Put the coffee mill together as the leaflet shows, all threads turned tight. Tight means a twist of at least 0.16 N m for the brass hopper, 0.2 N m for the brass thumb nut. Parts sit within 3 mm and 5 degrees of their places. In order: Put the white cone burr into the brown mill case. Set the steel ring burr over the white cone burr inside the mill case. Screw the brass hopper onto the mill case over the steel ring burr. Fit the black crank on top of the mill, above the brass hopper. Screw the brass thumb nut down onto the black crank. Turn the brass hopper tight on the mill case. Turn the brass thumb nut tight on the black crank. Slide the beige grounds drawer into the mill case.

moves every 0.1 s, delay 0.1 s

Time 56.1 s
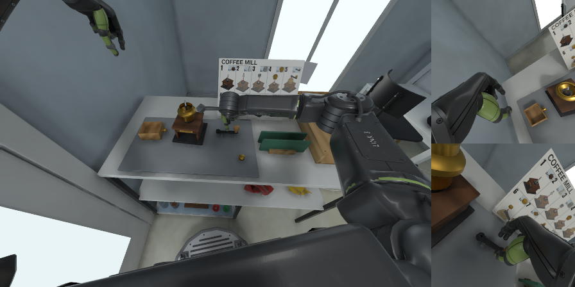C551 R515620374510599499504500600030t515524625i524569626m506569625r490541566l478539560e581556321 L427537377500600500501500400019t515477624i515429625m506456574r490460566l479461560e406522288

R500521502t500506500i500494500m500495500
R500518500
R501514499t500506500i500494500m500495500
R500508499t500505500i500494500m500495500
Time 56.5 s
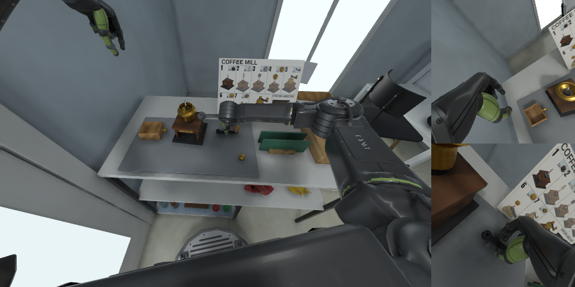C551 R516627375510599499504500600020t515529625i524564626m506565625r490541566l478539560e580560321 L427537377500600500501500400019t515477624i515429625m506456574r490460566l479461560e406522288

Rt500505500i500494500m500495500
Rt500505500i500494500m500495500
Rt500500499i500499500m500495500
Rt501508498i499495499m500498499
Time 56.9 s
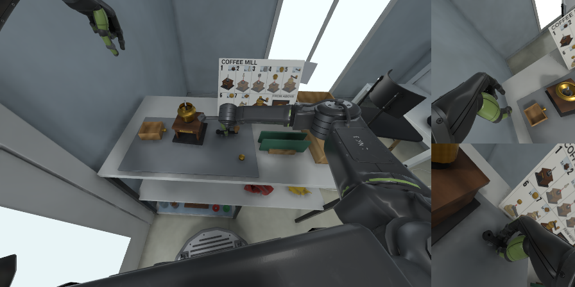C551 R515629375510599499504500600013t515532625i524559626m506560626r490541566l478539560e579561321 L427537377500600500501500400019t515477624i515429625m506456574r490460566l479461560e406522288

Rt502518494i498491497m500494497r500500497l501501498
Rt503527490i497487495m499491495
Rt503527489i497486494m499489494r500500497l501501497
Rt503527489i497485494m499488494r500500497
